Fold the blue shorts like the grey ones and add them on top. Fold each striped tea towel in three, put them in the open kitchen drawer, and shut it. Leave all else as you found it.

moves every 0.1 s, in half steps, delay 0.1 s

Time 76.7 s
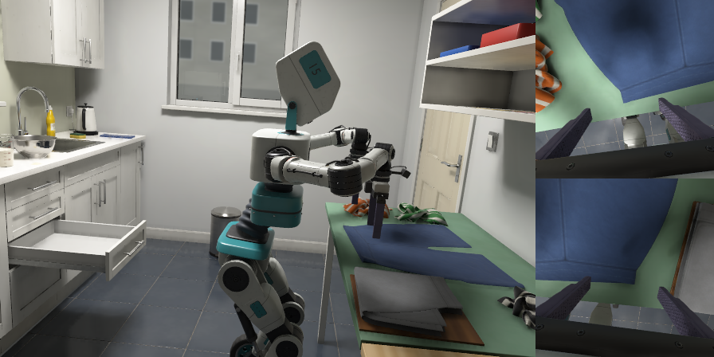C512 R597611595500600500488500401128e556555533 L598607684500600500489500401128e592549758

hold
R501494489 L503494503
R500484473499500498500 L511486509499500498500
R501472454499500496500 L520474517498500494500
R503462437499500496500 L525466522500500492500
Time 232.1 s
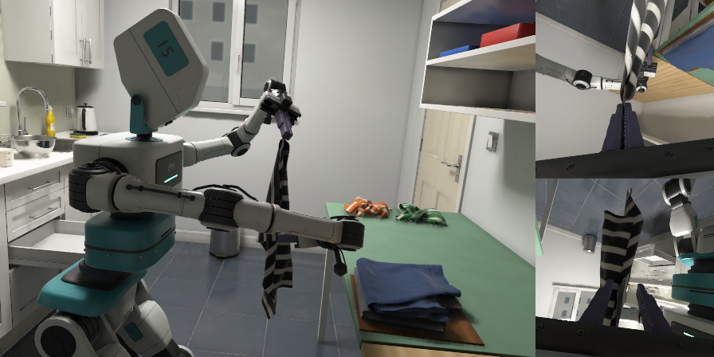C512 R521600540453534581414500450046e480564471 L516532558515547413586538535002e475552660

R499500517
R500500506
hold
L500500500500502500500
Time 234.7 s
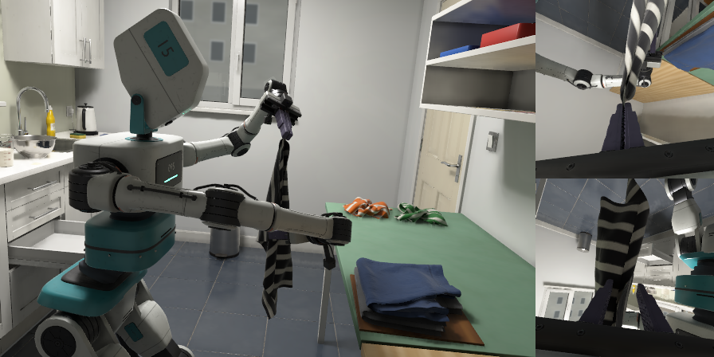C512 R515603551451534580415500448046e480563469 L516532558514547413586538534002e475553660

hold
hold
hold
R500500500500500500478
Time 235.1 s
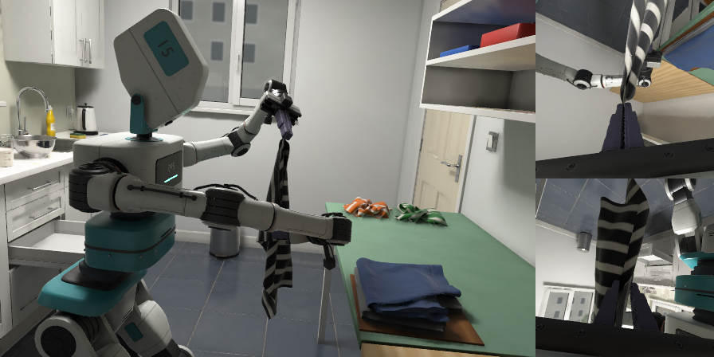C512 R515603551451534580415500448022e480563469 L516532558514547413586538534002e475553660

hold
hold
hold
hold
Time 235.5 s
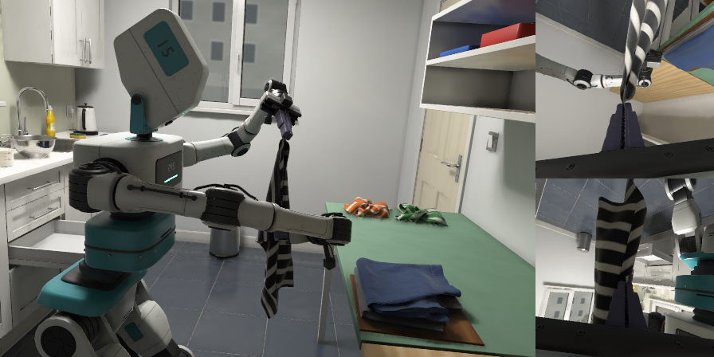C512 R515603551451534580415500448002e480563469 L516532558514547413586538534002e475553660

hold
hold
hold
R501494489494504495500e495476476 L500502500500494500500
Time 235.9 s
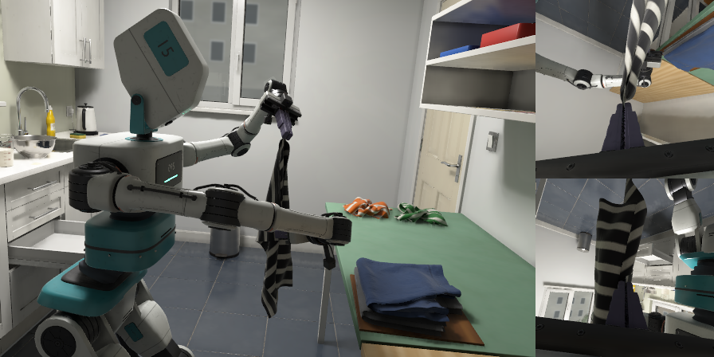C512 R515603551451534580415500448002e480563469 L516532558514547413586538534002e475553660

R500488479491508492500e487456456 L502502501499488502500
R499482467488514487500 L503502503499482504500
R497480461485516485500 L506504505500478506500
R497476455485518484500 L505502503500476506500e480488516
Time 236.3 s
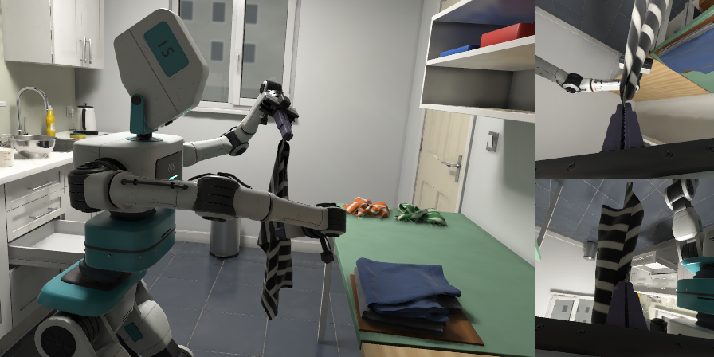C512 R515600544462545581410503456002e475552456 L517533559524547415580540545002e472552662

R497476455483518484500 L504504505498476507500
R498476457482516482500 L504504505498476507500
R498476457484516482500 L506504507500476506500
R500476456485518484500 L506504507500476506500
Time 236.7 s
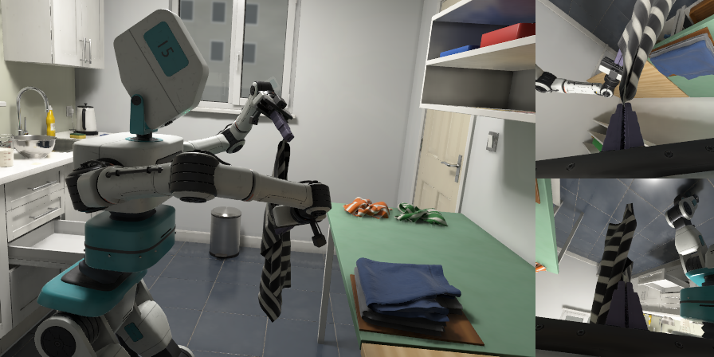C512 R514595535480559578406511467002e465539443 L518533560536548420568545558002e469550665

R499476454483518484500e450446464 L504504505500476506500
R500474456483516484500e448444471 L504504505500476506500
R499474459483516484500 L506506507500476506500
R502472462483518484500 L506508507498476507500
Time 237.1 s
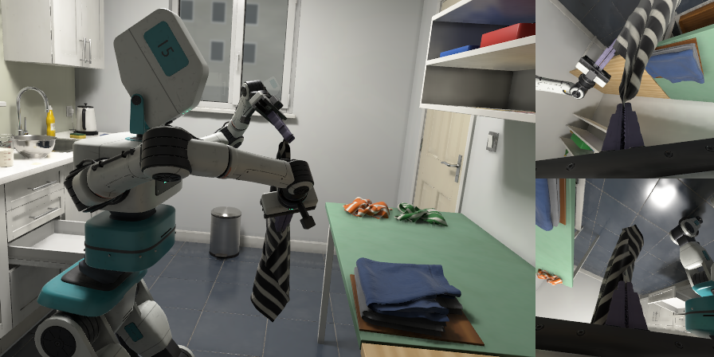C512 R514589525498569572404520478002e454528436 L519534561548549427555548569002e467547666

R503470466483518484500 L506510507498476507500
R503470468483516484500 L506510507499474504500
R503470468485516484500e454472486 L506510505500476506500
R503468468484518482500e455480482 L504510505500476506500
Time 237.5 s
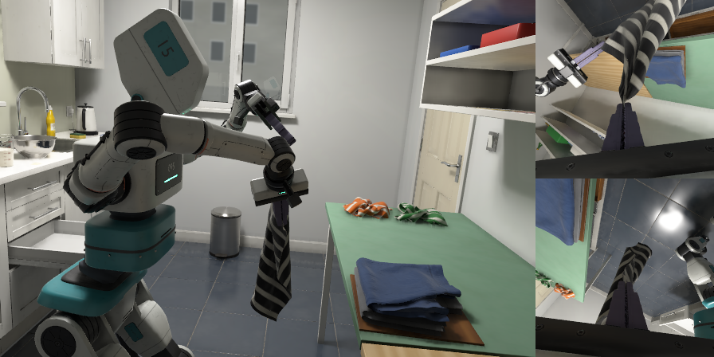C512 R515582518516577562405529488002e443520433 L521537562558551437539551577002e467545665

R503468468482518482500e456480486 L506512505500476506500
R503466468483518484500e458478491 L504510507500476506500
R503466466483518484500e460482493 L504512507500476506500
R503466466483518484500e463484494 L504510505500476506500
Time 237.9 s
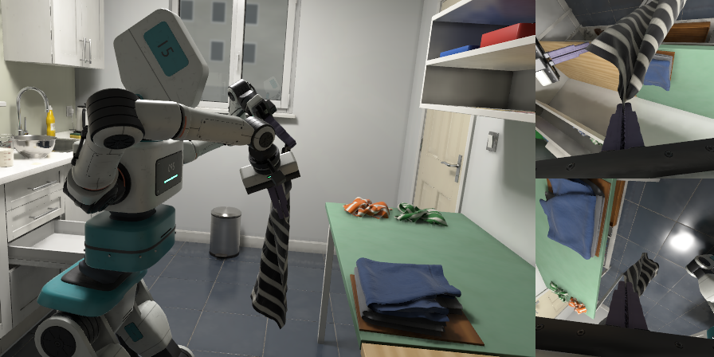C512 R515575511534581549409541496002e434515430 L522539564566554448522553582003e469542663

R501468468485518484500e465484495 L504512507500474506500
R503468474485518484500e471482500 L506514507498474507500
R505468480482518482500e479480506 L506516505498476507500
R504468486482518482500e484480511 L505516503500476506500
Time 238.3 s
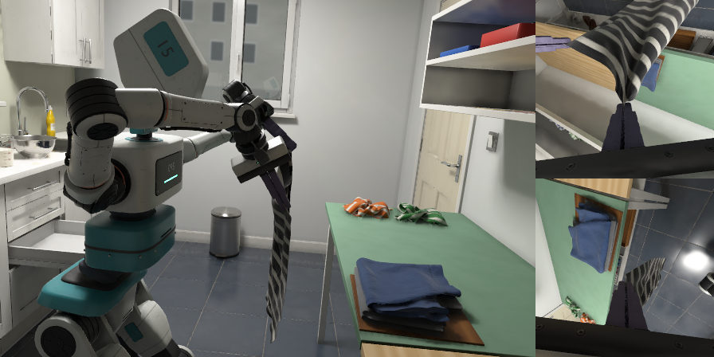C512 R516568505550580533415552502002e428512430 L523542565572556460504554584003e472538659

R504468486483518484500e487482512 L505516503500476506500
R504466486485518484500e491482513 L505518503500476506500
R502468487485518484500e494482514 L506516505500476506500
R502466487482518482500e496482516 L504516505500476506500
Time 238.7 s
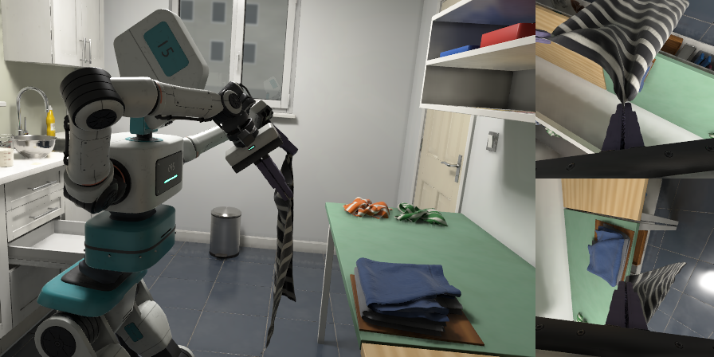C512 R517561502563576516423563506002e426508433 L524546565576560473486555583003e476534653

R502466485482518482500e501484516 L504516505498476507500
R502466485483518484500e503484518 L506516505498476507500
R502466487485516484500e505486517 L505516503500476506500
R501472489487514485500e507490517 L502514501499480504500
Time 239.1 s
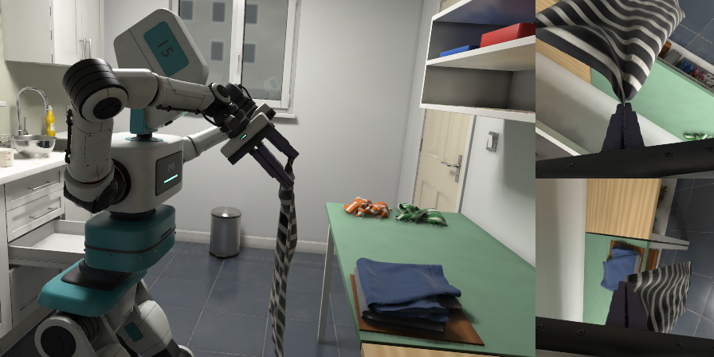C512 R517553499573568498432573507002e427505437 L525549566576563486469554578003e479530646

R502480491490510488500e506492513 L501510502499486502500
R501490496494506495500e504494507 L501506502501492502500
hold
L500500500
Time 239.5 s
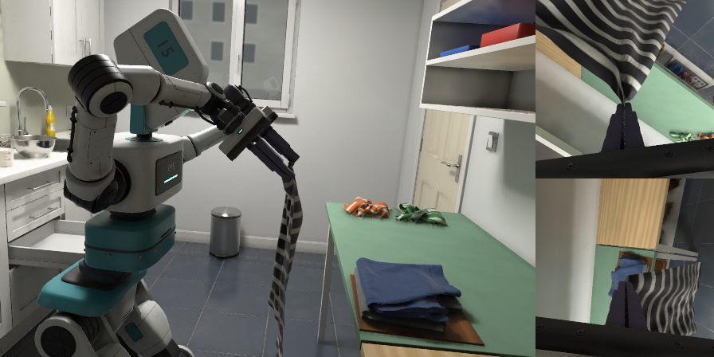C512 R517551498576564491436577507002e428503439 L525551567576564492463554576003e480529644

hold
hold
hold
hold
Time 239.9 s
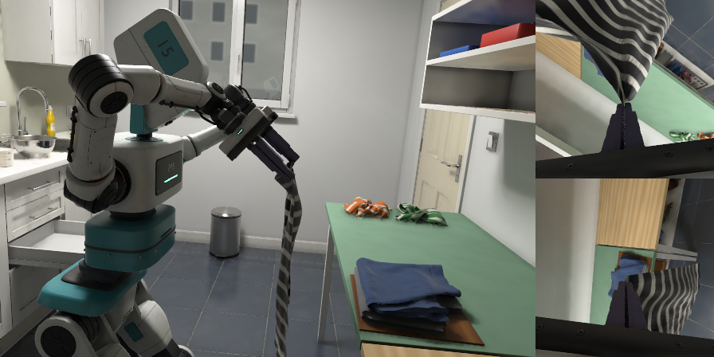C512 R517551498576564491436577507002e428503439 L525551567576564492463554576003e480529644

hold
hold
hold
hold
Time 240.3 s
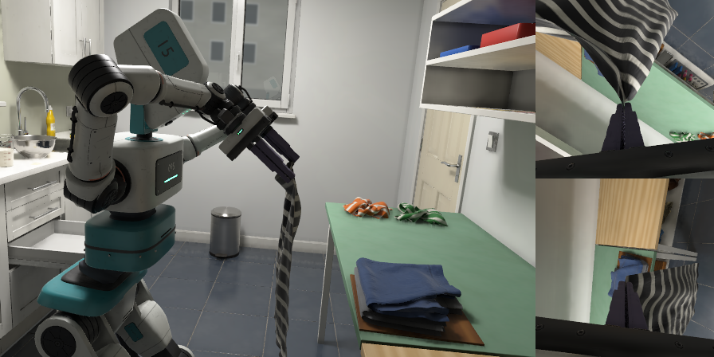C512 R517551498576564491436577507002e428503439 L525551567576564492463554576003e480529644

hold
hold
hold
hold
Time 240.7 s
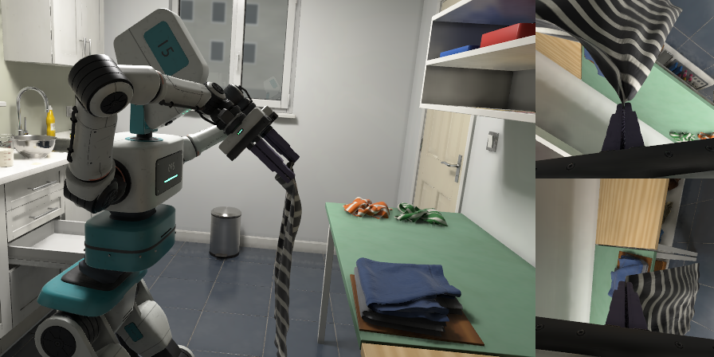C512 R517551498576564491436577507002e428503439 L525551567576564492463554576003e480529644

hold
hold
hold
hold
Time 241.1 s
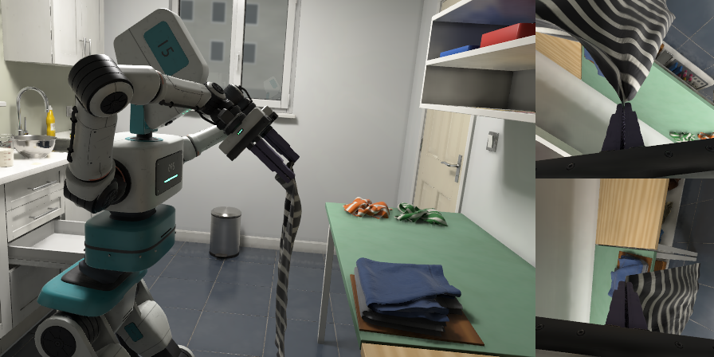C512 R517551498576564491436577507002e428503439 L525551567576564492463554576003e480529644

hold
hold
hold
hold
hold
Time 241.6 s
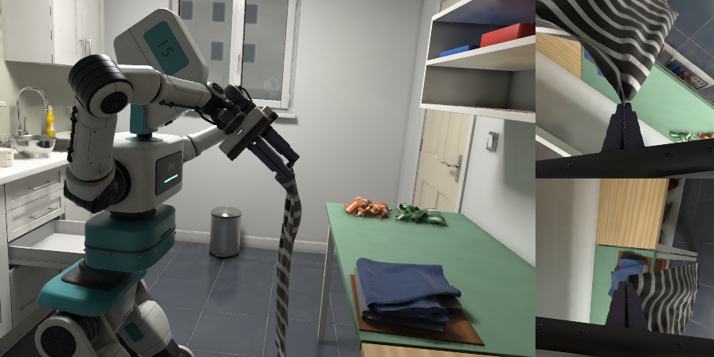C512 R517551498576564491436577507002e428503439 L525551567576564492463554576003e480529644

hold
hold
hold
B500500504
B500500511
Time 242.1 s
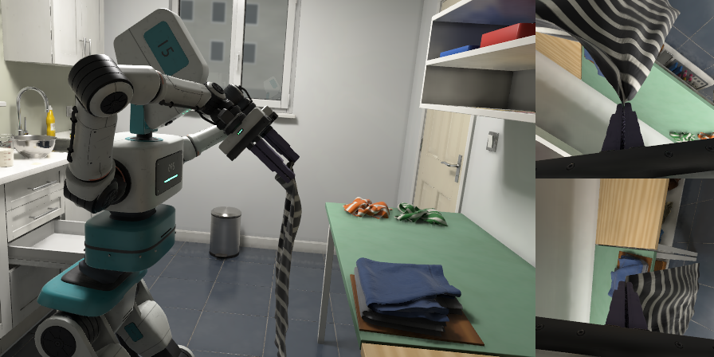C512 R517551498576564492436577507002e428503439 L525551567576564492463554575003e480529644

B500500519
B500500527
R501498502 B500500534
L499500502 B500500540
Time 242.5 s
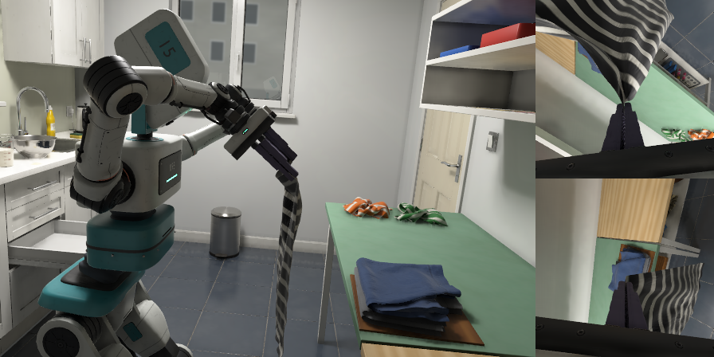C512 R521551507576564497436576502002e436503442 L523551577577564498457554572003e472529650

B500500546
B500500553
B500500559
R501500502499498498500 B500500564
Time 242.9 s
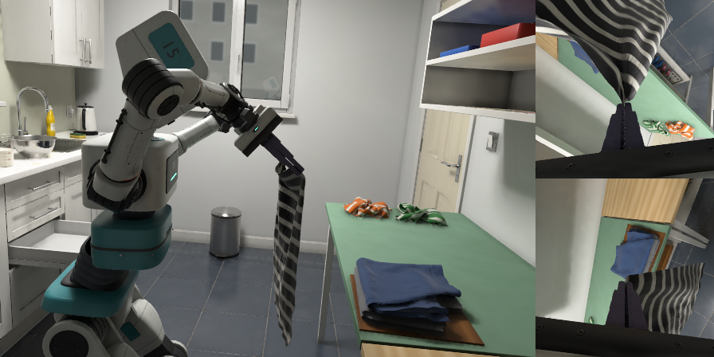C512 R526551527576564509436576492002e452503449 L517551596576564510446554565003e455529660

L501500502 B500500568
B500500572
B500500576
L498500501 B500500579
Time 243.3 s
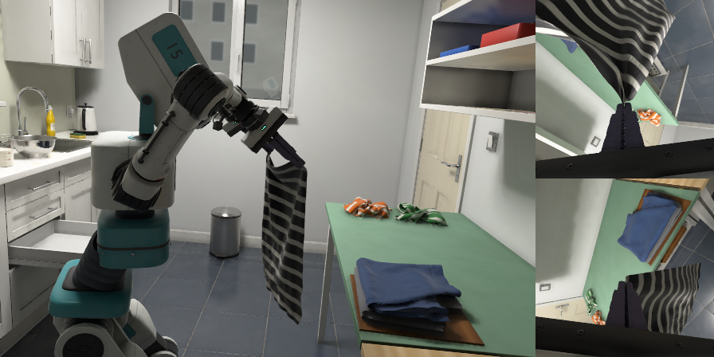C512 R527551555572564526440577478002e473503462 L503551620572564526433554551003e429529670

R498500501 B500500581
L500500500500498500500 B500500582
L500500500 B500500583
B500500583
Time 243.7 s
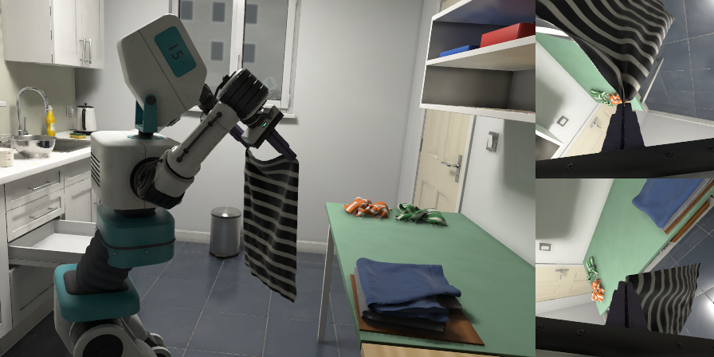C512 R521551586564564543447577464002e491503483 L482551643563564544422554533003e397529673

B500500582
B500500581
B500500579
B500500577
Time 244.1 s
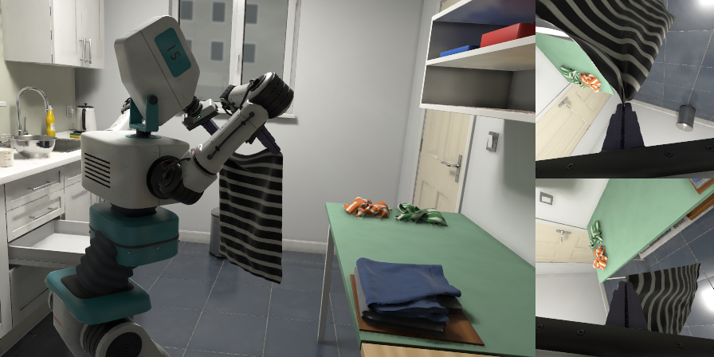C512 R507551615551564558458577452002e504503507 L455551661551564558417554513003e367529668

B500500573
B500500569
B500500565
B500500560
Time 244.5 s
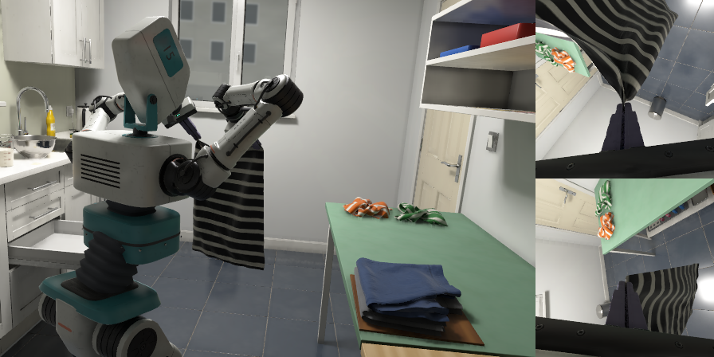C512 R491551636538564567469577444002e510503531 L430551670537564567416554495003e341529658

B500500555
L502500499 B500500549
R502500499 B500500542
B500500535
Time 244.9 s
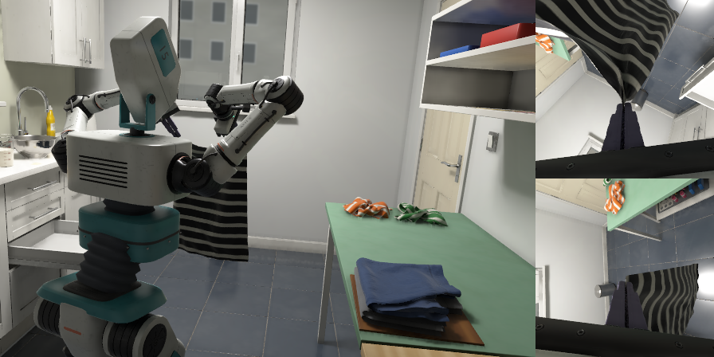C512 R476551649527564572478577440002e511503547 L411551673526564572418554482003e326529648

B500500528
B500500521
L502500499 B500500513
R501500498 B500500506
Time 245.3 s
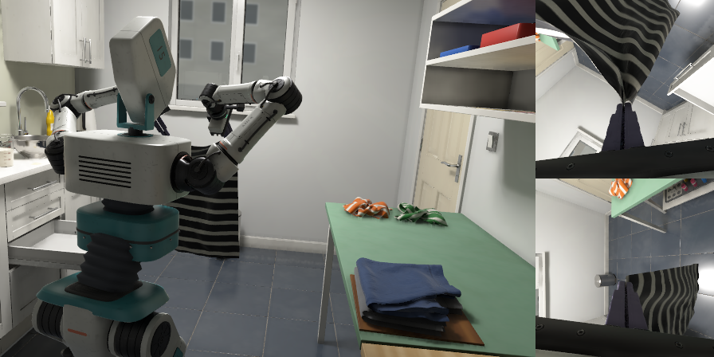C512 R469551654522564574482577439002e511503555 L403551673522564574419554477003e319529643

B503500501
B510500500
R501500502 B519500500
R501502504498502501500 B528500500
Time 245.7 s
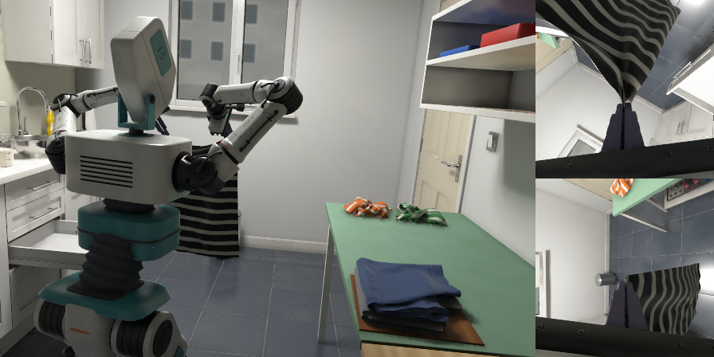C512 R470550657522564574482577439002e513503559 L404550677521564574419554476003e320529647

B536500500
B543500500
B550500500
B556499499
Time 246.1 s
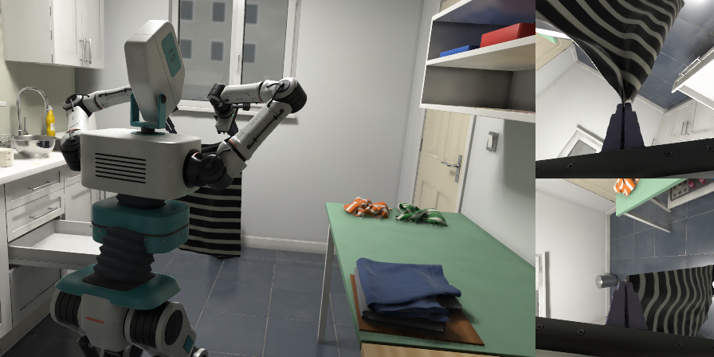C512 R476550674522564573481577439002e518503576 L409550694521564574419554476003e326529664

B560499499
B564500500
B567501500
B569500499
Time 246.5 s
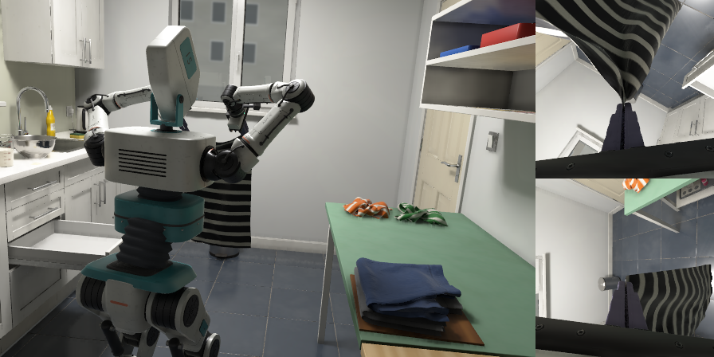C512 R485551701522564573481577439002e527503602 L418551721521564574419554476003e335529691

R501500502 B570500499
L502500499500502500500 B570500500
B568500500
B566500499
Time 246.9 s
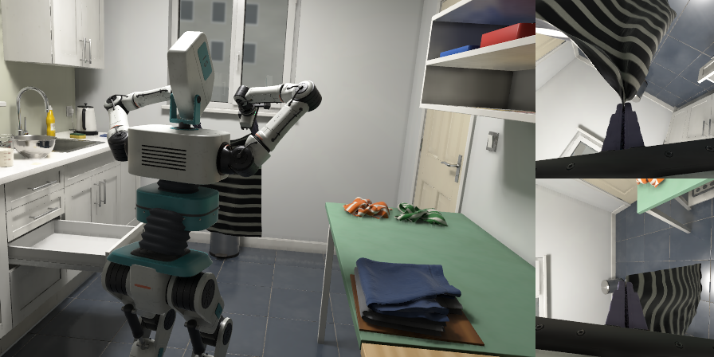C512 R495551730522564573481577438002e536503631 L428551750522564573419554477003e344529720

B562500499
B558500500
B553500500
B547500500
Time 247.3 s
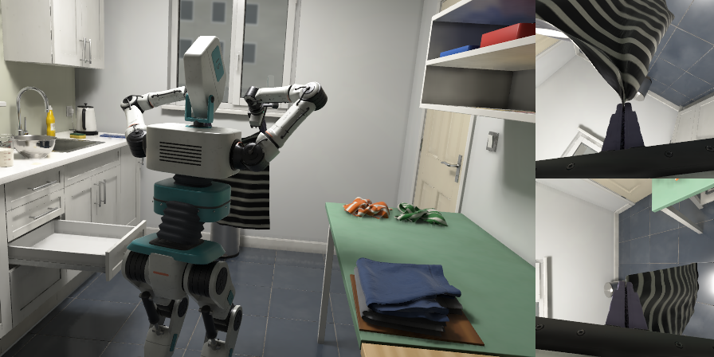C512 R503551754523564573481577439002e545503656 L437551775522564573419554477003e352529744

B539500500
B531500500
B524500499
B516500499
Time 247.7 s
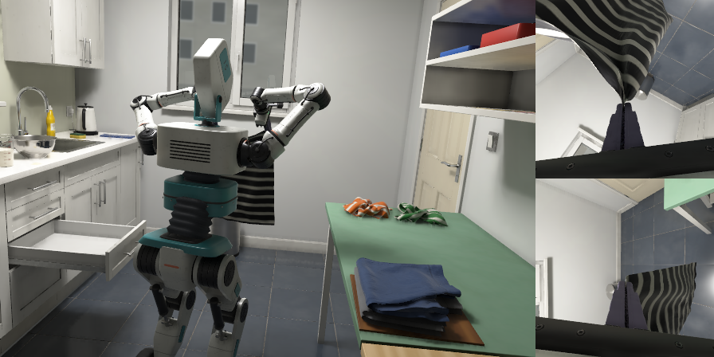C512 R508551768523564573481577439002e549503669 L441551788522564573419554477003e357529758

hold
B501500498
B500500491
B500500483
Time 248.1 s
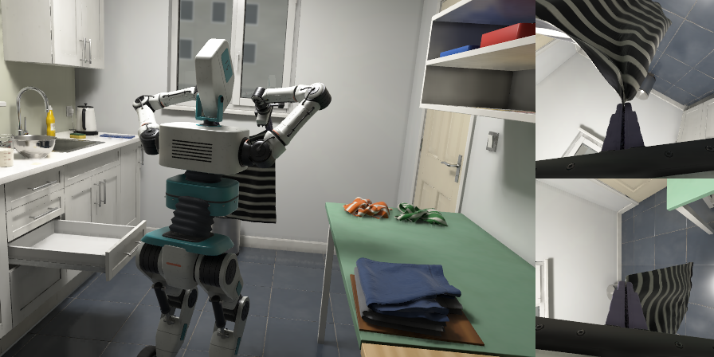C512 R509550769524564573480577439002e550503670 L443550790523564573419554479003e359529761

B500500475
R501500498 B500500468
L501498498 B500500461
R502500499 B501500454
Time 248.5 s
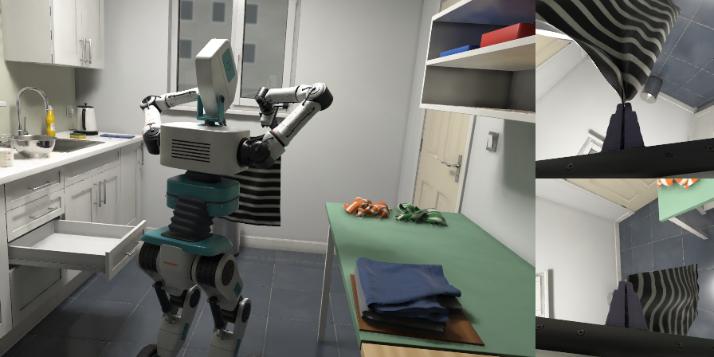C512 R519551761530564570475577441002e550503659 L455551789530564571417554486003e368529768

L502500499 B501500448
R502500499 B500500442
B500500437
B500500432
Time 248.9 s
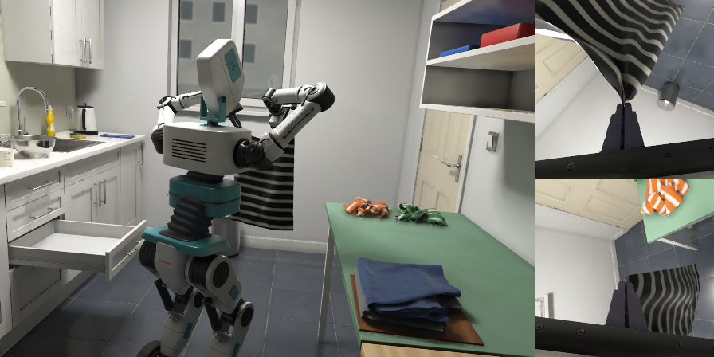C512 R535551746542564564465577446002e548503640 L477551784542564564416554501003e388529778

B500500428
L502500499 B500500424
B500500421
B500500419
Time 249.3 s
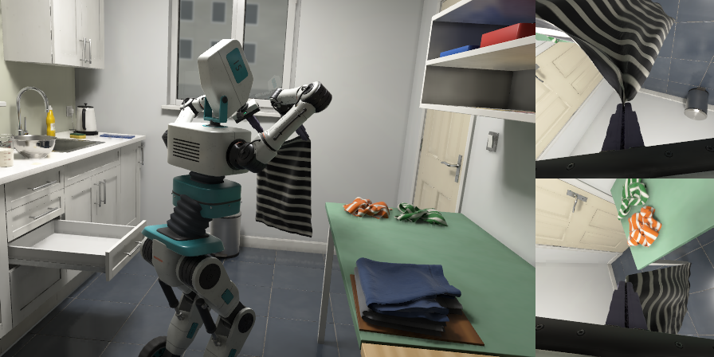C512 R552551722555564553454577455002e540503615 L504551772555564553418554520003e416529787

B500500418
R499500498 B500500417
B500500417
B500500418
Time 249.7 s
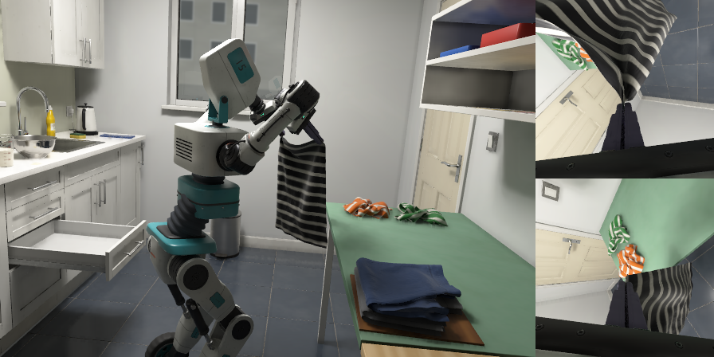C512 R563551692567564537444577469002e524504591 L529551752567564538426554539003e447529789

B500500419
B500500422
B500500425
B500500428
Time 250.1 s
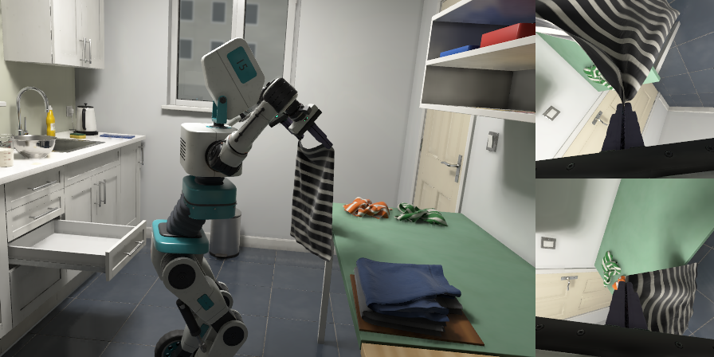C512 R566551661574564521438577483002e505504573 L547551728574564521437554556003e477529783

B500500432
B500500437
B500500442
R501500502 B500500448
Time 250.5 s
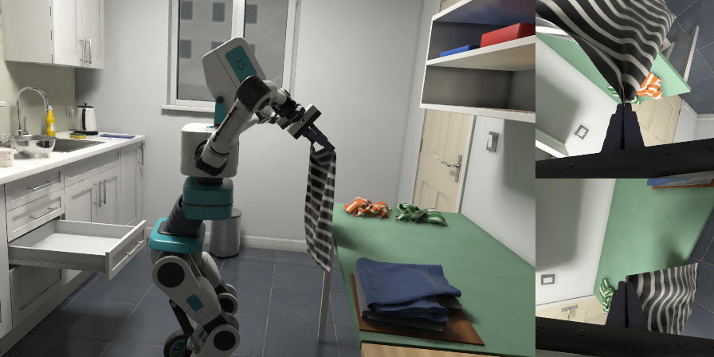C512 R563551636576564506436577495002e486504562 L558551706576564506449554567003e500529773

L501500502 B500500454
B500500461
L499500502 B500500468
B500500476
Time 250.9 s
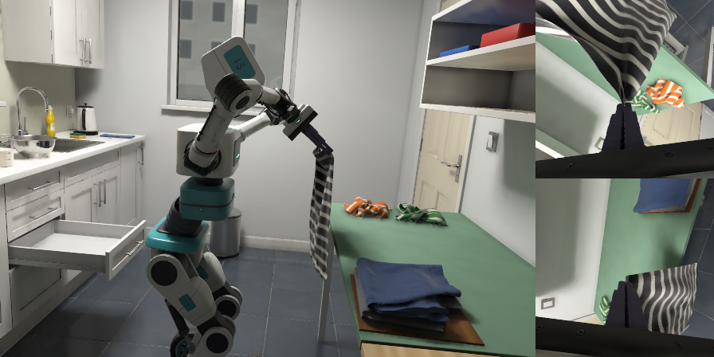C512 R559551622577564496436577503002e473503557 L562551691577564497458554573003e512529765

R501498502 B500500483
L501500502 B500500490
R501500502
hold
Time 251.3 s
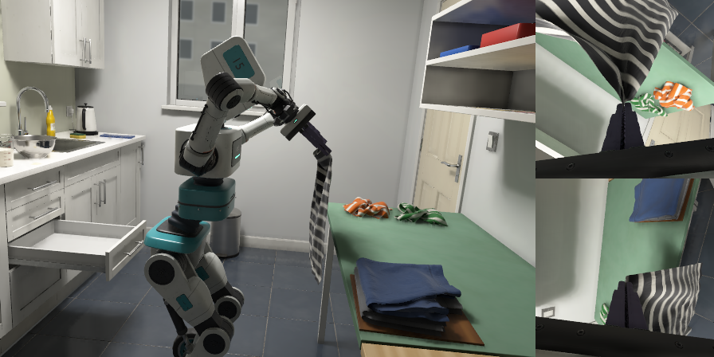C512 R557550618576564493436577505002e470503556 L563551687576564494461554574003e516529763

hold
hold
hold
hold
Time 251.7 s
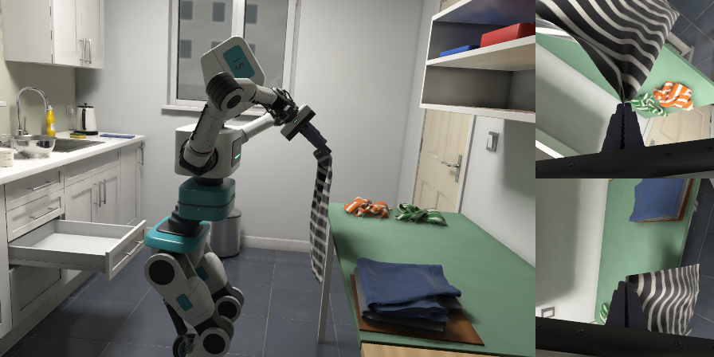C512 R557551618576564493436577505002e470503556 L563551687576564494461554574003e516529763

hold
R502518499501500502500e515512494 L502516499501500502500
R506536498501500504500e530524489 L506536498501500504500
R512556497500500506500 L510556497500500506500
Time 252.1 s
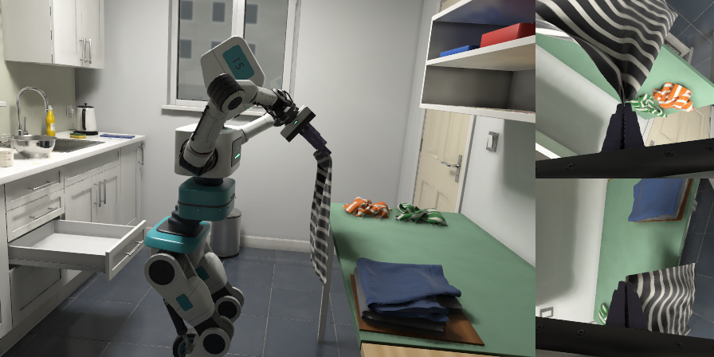C512 R558554618575565494435576505002e473506555 L563554687575565494460553575003e516531763

R514568498500498508500 L510568497500500508500
R512574499501498510500 L510574499501500510500
R512574497503500510500 L512574497501498510500
R512574497503500510500 L512574497501498510500
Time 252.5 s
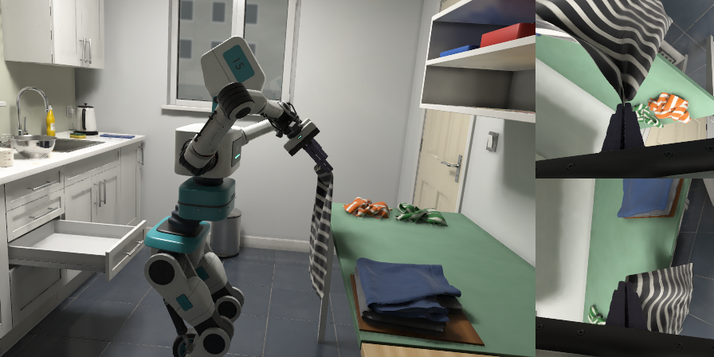C512 R561570617571570494430571505002e480511554 L566570686571570495455550574003e519538763

R512574497501498510500e528518502 L510574497500500508500
R513574496501498510500e528518504 L512574499500500508500
R514574498501500510500e531522506 L512574499501500510500
R514574498501500510500e533524507 L514572498501500510500
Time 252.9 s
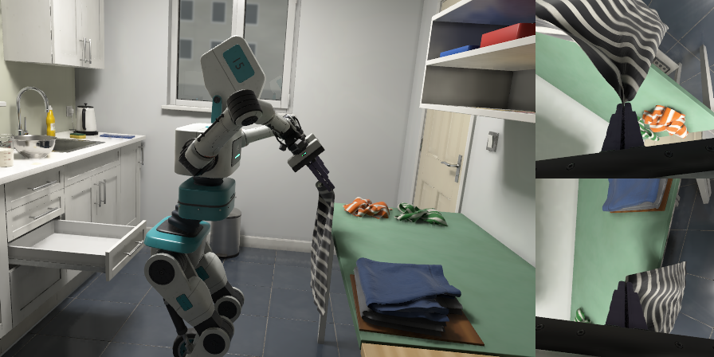C512 R564586616565576495425566505002e486515555 L568586686566575496452546574003e521545763

R514572498501500510500e533526507 L514572498501500510500
R514572498501500510500e534526509 L514572498501500510500
R516572499501500510500 L514572498501500510500
R518572499501500510500 L518570499501500510500
